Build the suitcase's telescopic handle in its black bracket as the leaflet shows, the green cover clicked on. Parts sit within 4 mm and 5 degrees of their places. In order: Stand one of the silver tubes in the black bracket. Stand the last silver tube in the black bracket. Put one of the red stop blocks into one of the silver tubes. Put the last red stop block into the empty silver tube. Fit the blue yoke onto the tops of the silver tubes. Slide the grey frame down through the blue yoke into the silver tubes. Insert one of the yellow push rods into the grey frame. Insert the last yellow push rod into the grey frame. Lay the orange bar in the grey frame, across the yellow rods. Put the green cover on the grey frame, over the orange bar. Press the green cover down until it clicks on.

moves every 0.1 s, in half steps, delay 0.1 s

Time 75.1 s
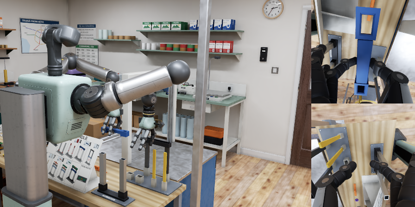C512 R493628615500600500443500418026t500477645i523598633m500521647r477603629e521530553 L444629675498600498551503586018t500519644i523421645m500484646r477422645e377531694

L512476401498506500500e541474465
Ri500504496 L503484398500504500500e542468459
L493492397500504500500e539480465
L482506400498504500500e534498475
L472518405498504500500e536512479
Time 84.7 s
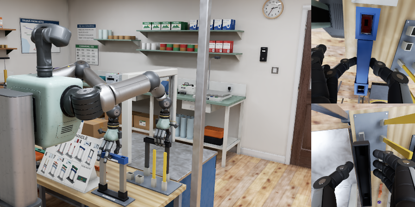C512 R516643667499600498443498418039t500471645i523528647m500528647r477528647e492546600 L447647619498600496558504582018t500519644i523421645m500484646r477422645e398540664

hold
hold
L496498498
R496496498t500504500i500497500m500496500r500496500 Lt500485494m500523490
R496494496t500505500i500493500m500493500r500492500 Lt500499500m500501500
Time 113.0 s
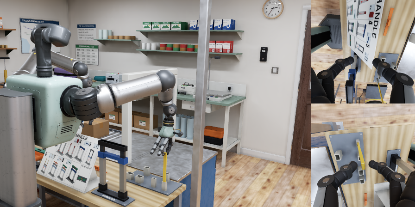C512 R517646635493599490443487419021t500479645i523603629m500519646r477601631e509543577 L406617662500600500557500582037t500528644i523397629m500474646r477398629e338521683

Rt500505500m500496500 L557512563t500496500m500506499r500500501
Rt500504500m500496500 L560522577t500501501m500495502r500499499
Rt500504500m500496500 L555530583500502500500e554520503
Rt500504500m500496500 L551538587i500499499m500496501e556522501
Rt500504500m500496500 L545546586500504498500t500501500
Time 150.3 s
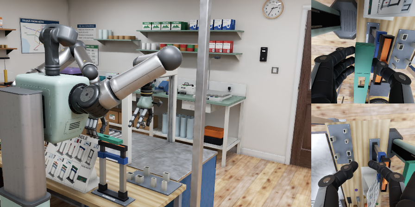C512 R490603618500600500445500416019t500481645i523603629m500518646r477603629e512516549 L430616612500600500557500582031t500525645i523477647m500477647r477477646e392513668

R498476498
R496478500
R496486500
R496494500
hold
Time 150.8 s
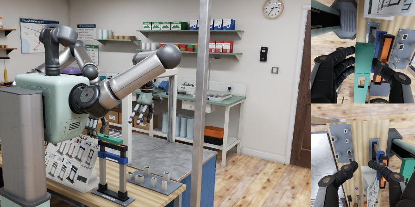C512 R490598618500600500445500416019t500481645i523603629m500518646r477603629e511515548 L430616612500600500557500582031t500525645i523477647m500477647r477477646e392513668

hold
L506502521
L513504541498500498500
L516504554
L517506558498500496500
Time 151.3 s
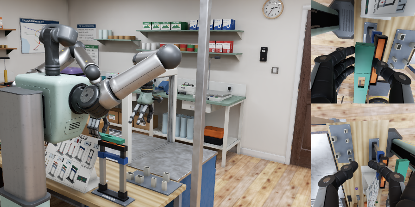C512 R490598617500600500445500417019t500481645i523603629m500518646r477603629e511515548 L432617618500600499557500582031t500525645i523477647m500477647r477477646e390514671

L514510545
L510516529
L503518512
L500516502
L498516498
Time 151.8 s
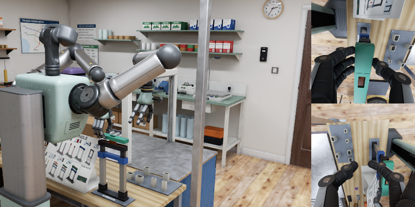C512 R490598618500600500445500417019t500481645i523603629m500518646r477603629e511515548 L436621627502600499557500582031t500525645i523477647m500477647r477477646e387517676

L496516500
L496516500
L496514500
R496498500 L498514500
L498514500
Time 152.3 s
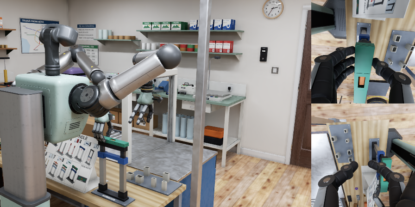C512 R490598618500600500445500417019t500481645i523603629m500518646r477603629e511515548 L436625627502600499557500582031t500525645i523477647m500477647r477477646e389520677

L496514500e506504499
L496512498
L498506498
hold
Lt500491498i500505499m500505499
hold
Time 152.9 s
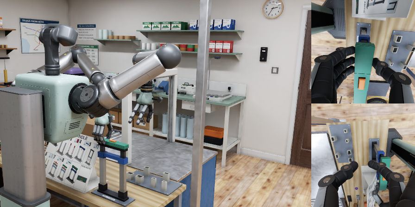C512 R490598618500600500445500417019t500481645i523603629m500518646r477603629e511515548 L436628627502600499557500582031t500525645i523477647m500477646r477477646e391521677

Lt500493498i500504499m500504499r500503499
Lt500498500i500501500m500501500r500501500
Lt500501500i500499500m500499500r500499500
L496500500
Lt500501500i500499500m500499500r500499500
L496496500t500501500i500499500m500499500r500499500
L498496498t500503500i500497500m500497500r500497500
L504498494t500507500i500494500m500494500r500494500
L511498489t500505500i500494500
L522498482
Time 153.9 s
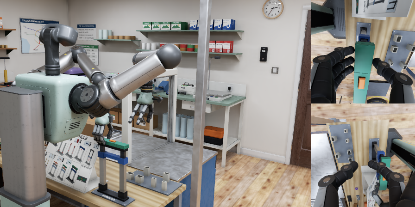C512 R490598618500600500445500417019t500481645i523603629m500518646r477603629e511515548 L436628627502600499557500582039t500529645i523473647m500473647r477473646e391521676

L530498476m500498500
L534498473
L532500475
L524500480
L515498487
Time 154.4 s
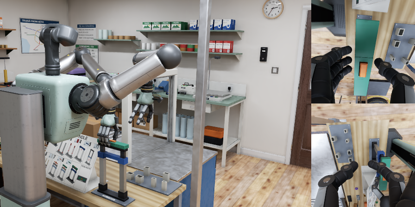C512 R490598618500600500445500417019t500481645i523603629m500518646r477603629e511515548 L445628621502600499557500582046t500532645i523469647m500469647r477469646e398522670

L504498494
hold
hold
hold
Lt500498500i500502500m500502500r500501501
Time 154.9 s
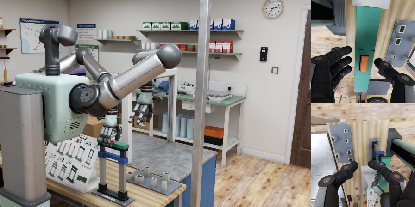C512 R490598618500600500445500416019t500481645i523603629m500518646r477603629e511514548 L447628619502600499557500582046t500532645i523469647m500469647r477469646e400522668

L498500500t500494500i500506500m500505500r500505501
Lt500491500i500509500m500509500r500508500
Lt500494500i500505500m500505500r500506500
Lt500494500i500506500m500505500r500506500
Lt500492498i500504499m500504499r500504499
Lt500474489i500514496m500514496r500513496
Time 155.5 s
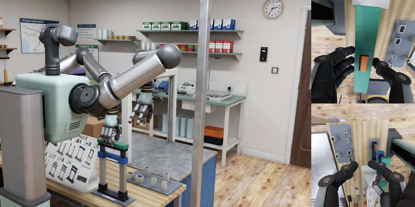C512 R490598618500600500445500417019t500481645i523603629m500518646r477603629e511514548 L447628619502600499557500582033t500526645i523476647m500476647r477476647e400523668

L498500500t500460477i500522491m500522491r500522491
L498506500t500459476i500523491m500523491r500523491
L496512500t500461477i500524491m500524491
L496514500
L496518500t500460476i500524491r500524491
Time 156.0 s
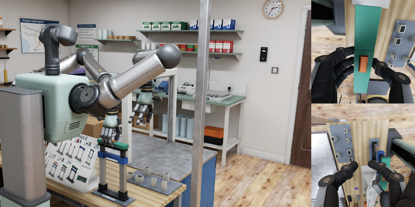C512 R490598618500600500445500417019t500481645i523603629m500518646r477603629e511514548 L447629619502600499557500582028t500523644i523477646m500477646r477477646e400523669

L498522502t500459475m500524491
L498526502
L496528500t500458473i500526490m500525490r500525490
L496530500
hold
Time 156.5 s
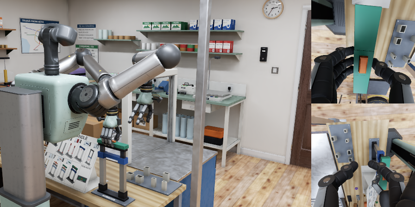C512 R490598618500600500445500417019t500481645i523603629m500518646r477603629e511515548 L447629619502600499557500582028t500523643i523477646m500477645r477477646e401524669

hold
L496518500
L496506500
L496498500e499492494
L496490500
L496486500
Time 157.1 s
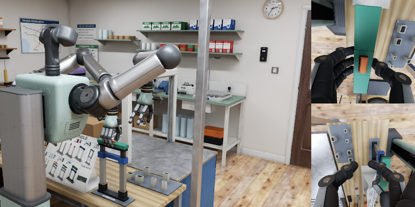C512 R490598618500600500445500417019t500481645i523603629m500518646r477603629e511515548 L447629619501600499557500582028t500523643i523477646m500477646r477477646e400523668

L496484498
hold
L498494500
hold
hold
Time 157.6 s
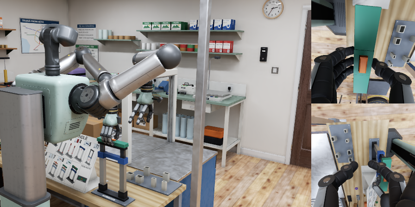C512 R490598618500600500445500417019t500481645i523603629m500518646r477603629e511515548 L447627619501600499557500582028t500523643i523477646m500477646r477477646e399522668

hold
L496502500502500498500
L496506500
L498506500
L498504500500500500500t500466483i500520493m500520494r500520494
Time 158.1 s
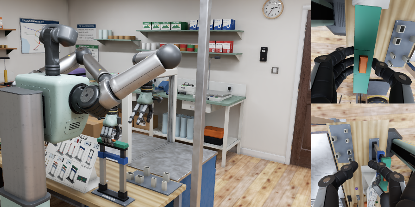C512 R490598618500600500445500417019t500481645i523603629m500518646r477603629e511515548 L447628619502600499557500582028t500523643i523477646m500477646r477477646e400522668

L498502500t500488496i500507498m500507498r500507498
Lt500501500i500500501m500499500r500499500
Li500499500
L496498498
Lt500500499i500499500m500499500r500499500
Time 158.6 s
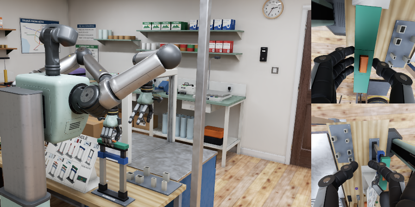C512 R490598618500600500445500417019t500481645i523603629m500518646r477603629e511515548 L448629619501600499556500583033t500526644i523476647m500475646r477475646e400523668

Lt500502500i500497500m500497500r500497500
Lt500506500i500493500m500494500r500494500
Lt500507501
Li500496500
Lt500503501
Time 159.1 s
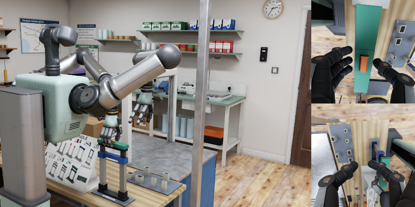C512 R490598618500600500445500417019t500481645i523603629m500518646r477603629e511515548 L448629619501600499557500582043t500531644i523469647m500470646r477470646e400523668

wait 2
L496500500
L496498500
L496488500
L496476500
L496468500
L494462501t500502500i500498500m500498500r500498500
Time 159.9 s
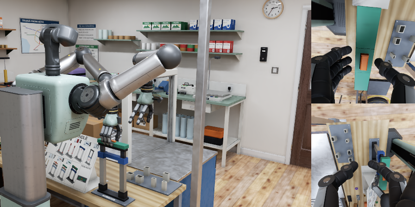C512 R490598618500600500445500417019t500481645i523603629m500518646r477603629e511515548 L447626619501600499557500582046t500533645i523469647m500469646r477469646e399521668

L484460505t500506500i500494500m500494500r500494500
L471460508t500507500i500493500m500493500r500493500
L457456512
L444450517
L442450517e442468521
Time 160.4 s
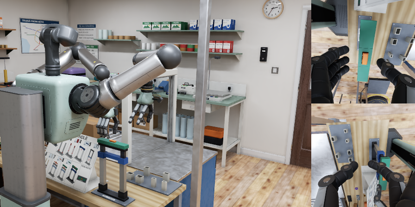C512 R490598618500600500445500417019t500481645i523603629m500518646r477603629e511515548 L442616621502600499557500582057t500538645i523463647m500463646r477463646e392515671

L448454516
L461464511
L473474506
L486486503
hold
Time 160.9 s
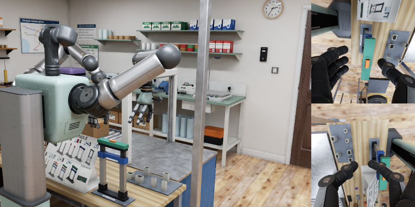C512 R490598618500600500445500417019t500481645i523603629m500518646r477603629e511515548 L431605625502600499557500582060t500539645i523462647m500462646r477462646e379509676

hold
hold
hold
hold
hold
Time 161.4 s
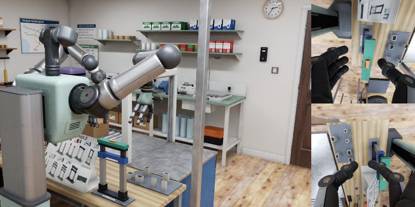C512 R490598618500600500445500417019t500481645i523603629m500518646r477603629e511515548 L430604625501600499557500582060t500539645i523462647m500462646r477462646e378508676

hold
hold
hold
hold
hold
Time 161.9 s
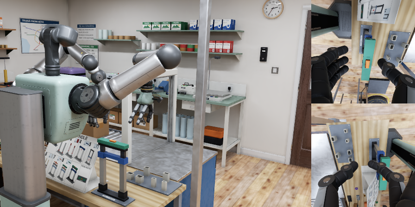C512 R490598618500600500445500417019t500481645i523603629m500518646r477603629e511515548 L430604625501600499557500582060t500539645i523462647m500462646r477462646e378508676

done
